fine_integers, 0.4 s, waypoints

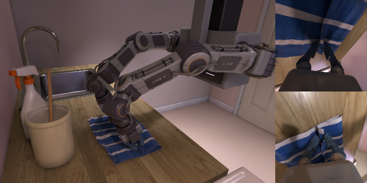R 430 -114 24, -42 0 -91, -91 0 42, 11. L 432 114 24, -42 0 -91, -91 0 42, 11. Base. Camera 679 550 440, -44 -80 -39, -88 47 3
42962,-11353,2404,19772,-19779,-4366,1073,43205,11410,2391,19766,-19864,-4389,1084,0,0,0

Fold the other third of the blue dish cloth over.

46953,-11314,5826,20945,-20945,-2532,2185,47120,11411,5828,20918,-21032,-2424,2179,-4,-9,0
